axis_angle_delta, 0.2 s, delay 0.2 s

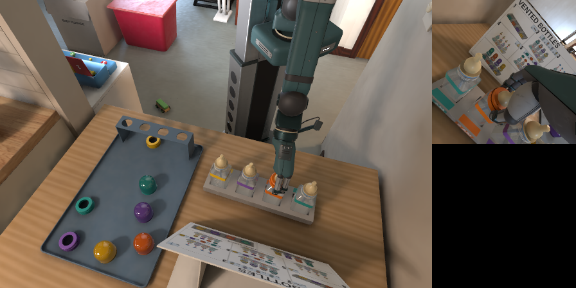R 511 -302 131, 1 1 -100, 80 -59 1, 48, tips 14 16 124, 21 79 125, 4 79 125. Base. Camera 773 -640 812, -54 26 -80, 42 91 2

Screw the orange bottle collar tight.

position: -0.3 -0.1 -0.1; rotation: 0.39 -0.55 -0.74 48.7; gripper: 3.4; thumb: 0.1 0.4 0.0; index: 0.0 -0.3 0.0; middle: 0.0 -0.2 0.0
base: 0.0 0.0 0.0
